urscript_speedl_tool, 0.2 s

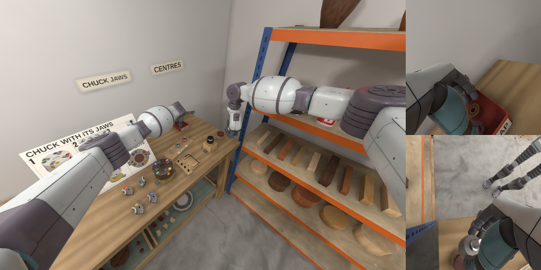R 167 512 665, -14 82 56, 7 57 -82, 41, tips 20 26 153, 33 88 154, 9 88 155. L -184 612 866, -6 98 17, 34 18 -92, 46, tips 21 -25 153, 33 -91 155, 9 -92 154. Base. Head 2 40. Camera 643, 0 65 76, 100 0 0

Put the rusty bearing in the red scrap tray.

speedl(in_tool([0.000, 0.000, 0.000, 0.00, 0.00, 0.00]), a=5) # right
rq_move(198) # right
set_thumb([0.000, 0.000, 0.000]) # right
set_index([0.000, 0.000, 0.000]) # right
set_middle([0.000, 0.000, 0.000]) # right
speedl(in_tool([0.000, -0.003, -0.020, 0.00, 0.00, 0.00]), a=5) # left
rq_move(154) # left
set_thumb([0.000, 0.000, 0.000]) # left
set_index([0.000, 0.000, 0.000]) # left
set_middle([0.000, 0.000, 0.000]) # left
set_base([0.000, 0.000, 0.00])
set_head([0.00, 0.00])
